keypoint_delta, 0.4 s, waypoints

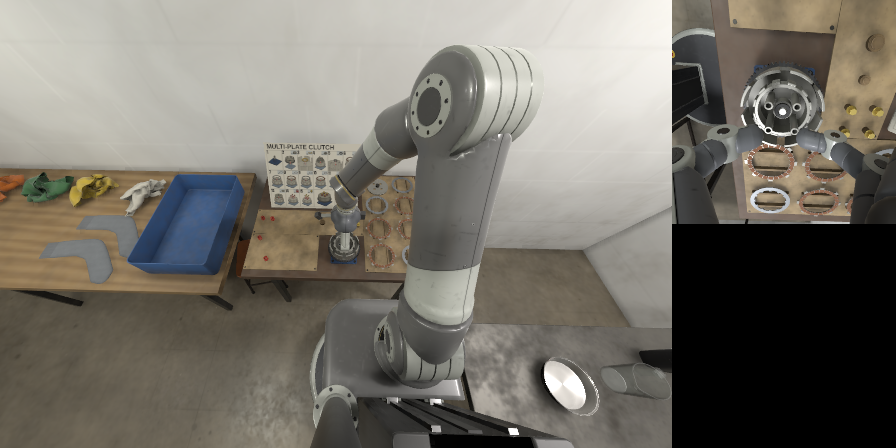R 33 743 430, 0 100 0, 2 0 100, 33, tips 0 -33 159, 30 125 157, 0 23 160, -30 125 157. Camera 874, 0 84 55, 100 0 0

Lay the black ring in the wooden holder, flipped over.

R500500500500500507500500493t500506499i500500500m500499500r500500500
